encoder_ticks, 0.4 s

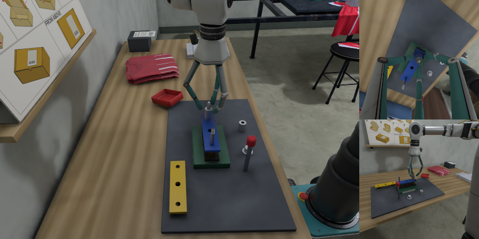R joints 98 35 -96 98 -87 86 67, 511 -72 129, 0 0 -100, -100 9 0, 34, tips 0 -23 199, 21 11 199, -20 12 200. Torso joints 314. Camera 625 473 542, -4 -77 -64, -100 8 -4
3166,2450,953,3158,1060,3025,2810,34,0,-23,199,21,11,199,-20,12,200,314

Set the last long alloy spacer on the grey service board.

3142,2447,935,3155,1036,2996,2812,26,0,-22,199,18,10,199,-17,10,200,314
